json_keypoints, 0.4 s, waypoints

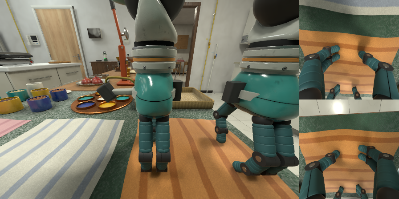R 335 -162 17, 1 -1 -100, -100 -1 -1, 44, tips 0 -32 145, 12 30 146, -12 30 146. L 339 -7 16, -1 -1 -100, 100 -1 -1, 45, tips 0 31 145, 12 -30 146, -12 -30 146. Base. Head 0 22. Camera 189 0 179, 93 0 -37, 0 -100 0
{"right": {"points": [333.4, -161.2, 136.7, 366.9, -161.6, 17.0, 302.6, -162.1, 16.3], "thumb": [0.0, -31.6, 145.3], "index": [11.5, 29.8, 146.0], "middle": [-11.5, 29.8, 145.9]}, "left": {"points": [340.2, -6.4, 136.5, 371.7, -7.2, 16.3, 307.2, -6.8, 16.7], "thumb": [0.0, 31.4, 145.3], "index": [11.5, -30.2, 146.1], "middle": [-11.5, -30.2, 146.2]}, "base": [0.0, 0.0, 0.000], "head": [-0.002, 0.385]}

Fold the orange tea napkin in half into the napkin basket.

{"right": {"points": [334.6, -161.4, 133.9, 365.8, -161.8, 14.1, 304.9, -162.2, 13.7], "thumb": [0.0, -27.6, 145.3], "index": [11.5, 26.5, 146.9], "middle": [-11.5, 27.5, 146.8]}, "left": {"points": [340.5, -6.4, 134.1, 370.0, -7.1, 13.9, 309.5, -6.8, 14.2], "thumb": [0.0, 27.5, 146.2], "index": [11.5, -27.1, 147.0], "middle": [-11.5, -27.1, 147.1]}, "base": [0.4, 0.2, 0.000], "head": [0.000, 0.383]}
